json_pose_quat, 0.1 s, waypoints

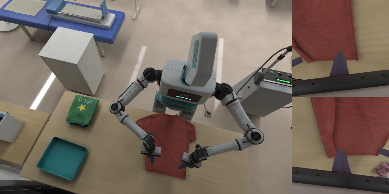R 529 -86 846, 28 24 -93, -7 97 23, 0. L 519 107 836, 28 -27 -92, 8 96 -26, 0. Base. Camera 680 -133 2100, -45 -9 -89, -25 97 2
{"right": {"position": [0.529, -0.086, 0.846], "rotation": [0.147, -0.018, 0.982, 0.120], "gripper": 0.000}, "left": {"position": [0.519, 0.107, 0.836], "rotation": [0.147, 0.022, 0.979, -0.136], "gripper": 0.000}, "base": [0.000, 0.000, 0.000]}

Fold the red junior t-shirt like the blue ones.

{"right": {"position": [0.541, -0.069, 0.830], "rotation": [0.145, -0.017, 0.982, 0.121]}, "left": {"position": [0.534, 0.107, 0.819], "rotation": [0.145, 0.021, 0.980, -0.137]}}
